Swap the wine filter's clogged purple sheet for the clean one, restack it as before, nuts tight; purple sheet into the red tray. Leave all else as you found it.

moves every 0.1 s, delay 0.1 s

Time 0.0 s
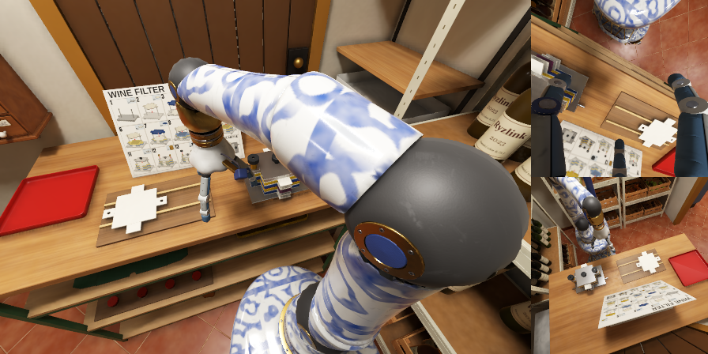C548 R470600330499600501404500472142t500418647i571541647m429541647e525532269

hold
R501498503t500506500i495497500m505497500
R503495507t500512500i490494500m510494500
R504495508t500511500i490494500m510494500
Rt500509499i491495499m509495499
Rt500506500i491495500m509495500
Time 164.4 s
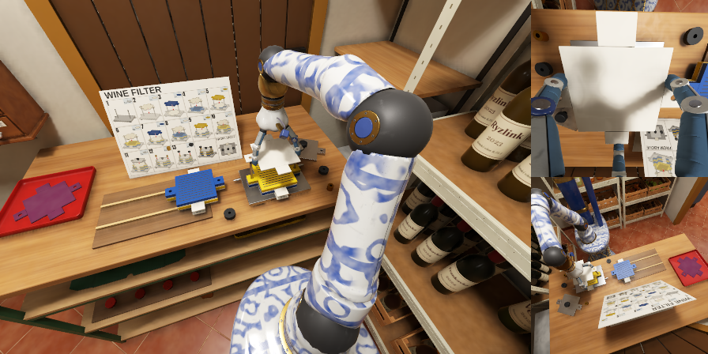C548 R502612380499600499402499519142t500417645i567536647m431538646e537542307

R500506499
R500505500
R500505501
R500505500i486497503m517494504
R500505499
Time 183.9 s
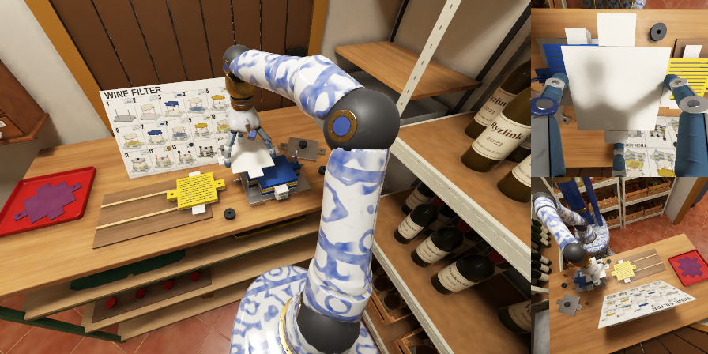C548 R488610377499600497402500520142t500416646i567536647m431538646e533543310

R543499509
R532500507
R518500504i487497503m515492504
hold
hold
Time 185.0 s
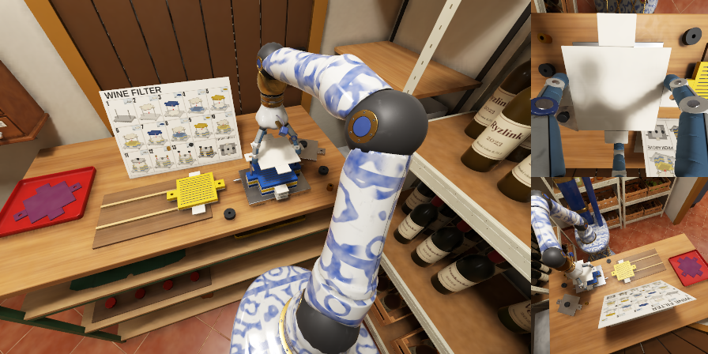C548 R502611380501600497402502520142t500416646i567536647m431538646e537543309

R500505500
R501505500
R501505500
R500505500m516493504
R500505499
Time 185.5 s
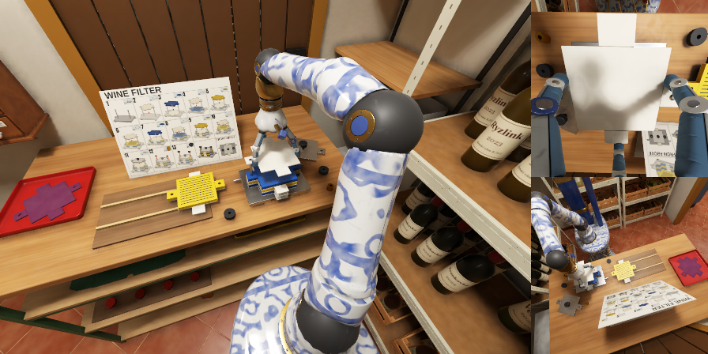C548 R502613380502600496402503519142t500416646i567536647m431539646e537543310

R500505499
R500505500
R500505500
R500505500
R500503500
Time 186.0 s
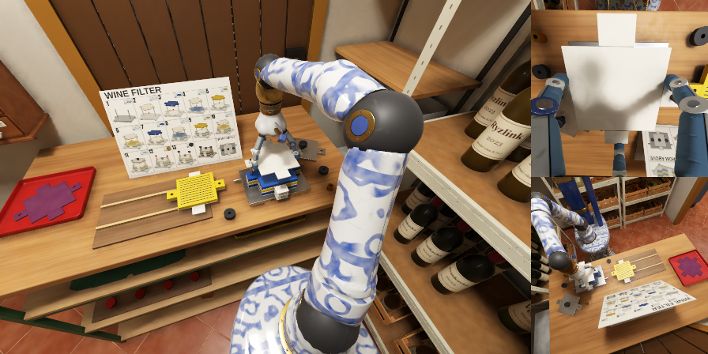C548 R502616380502600496402503519142t500417646i567536647m431539646e537544310

hold
hold
R500510499
R500520499500500501500
R500525500
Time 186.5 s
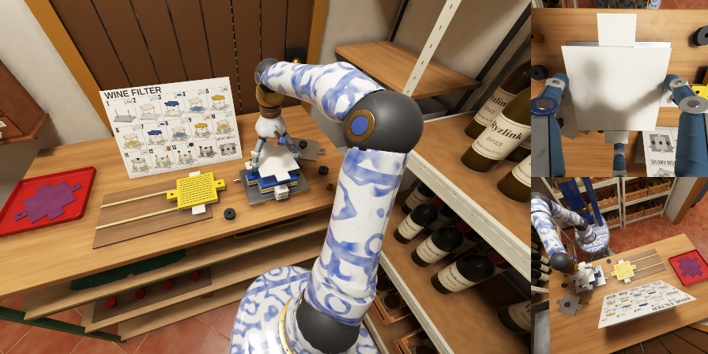C548 R502621380502600496402503519142t500417646i567536647m431539646e538544311

R500524500500500501500
R500518500
R500511500t499505502i490498503m512493504
R500506500t500502501i497499501m504498502
Rt500499500i501500500m499500500
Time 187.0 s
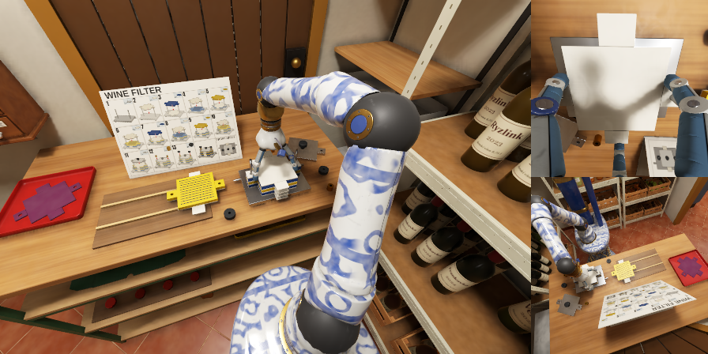C548 R502629380501600496402502519142t500416646i567537647m431539646e538545313

Rt500499500i501501500m499501500
Rt500498499i501501500m499501500
Rt500498498i501502500m499501500
Rt500495497i506504498m495503498
Rt500494497i508506496m494504497
R500495500t500497499
R500487500i504504497
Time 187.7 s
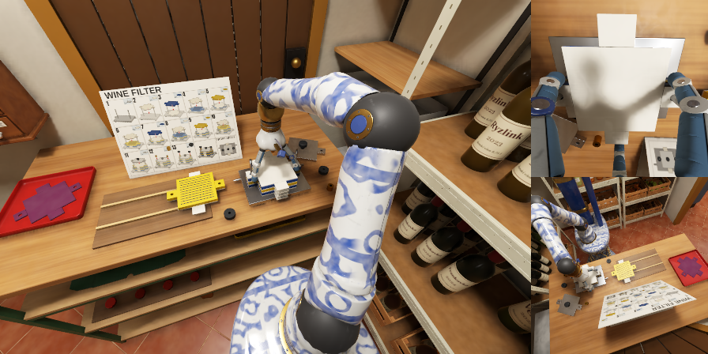C548 R502629380501600496402502519142t500410642i575541645m424543644e538545313

R500477500t500501500e502497495
R500469500t500501500e501497494
R501465500t500501500
R500463500t500502501i499500500m501499500
R494464499t500499499i501501499m499501499
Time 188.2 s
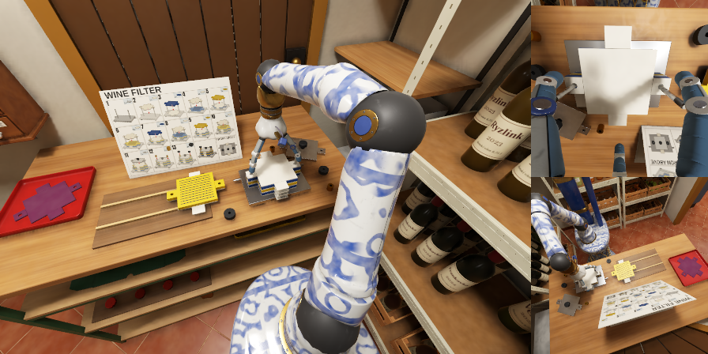C548 R502615380501600497402502519142t500411642i577544643m423545643e538543309

R485467497500500501500
R471476493501500501500
R457487490
R448495488501499500500m499500499
R446499488501499500500
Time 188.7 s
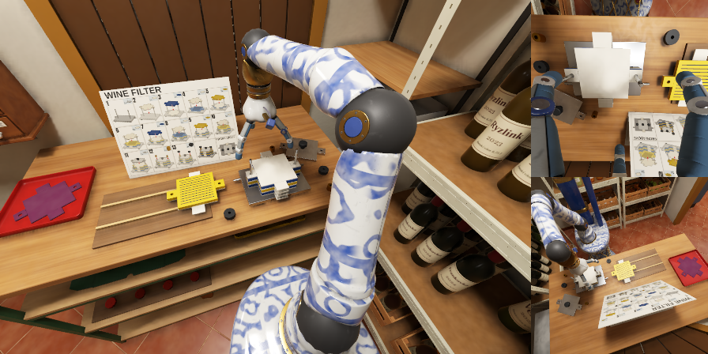C548 R488602377500600498402501519142t500409641i578545642m422545642e531543310

R446500488502500500500
R447500488
R446500488501500501500
R446500488501500501500e475511513
R448506488502500501500e475512512
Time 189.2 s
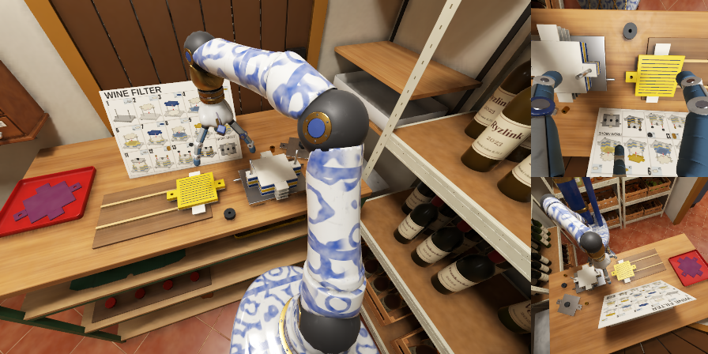C548 R460602370501600500402501519142t500409641i578545642m421545641e517547315

R451515489
R459527490502499501500
R470540493
R483543496502500501500
R493538499
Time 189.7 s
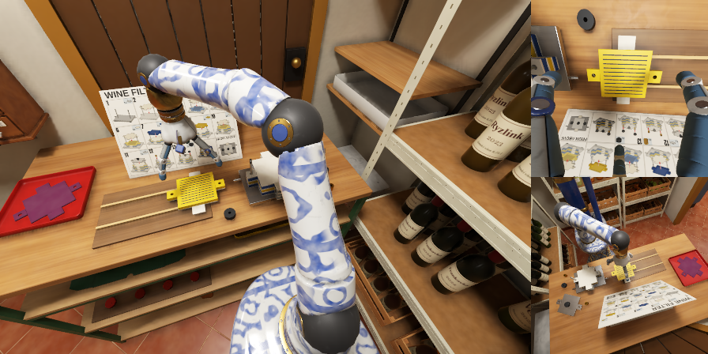C548 R439615365500600502402500518142t500409641i578545642m421545641e507552320

R499524499
R501510500
R501502500500500501500
hold
hold
